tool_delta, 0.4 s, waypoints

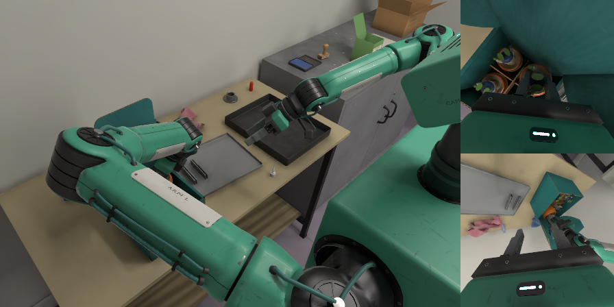R 88 641 778, -74 67 -7, -13 -25 -96, 60. L -183 751 717, -44 88 16, 30 -2 95, 30. Base. Camera 906, 3 68 74, 100 -4 0

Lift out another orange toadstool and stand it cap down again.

R500500500 L486498530500500500492 B500500500
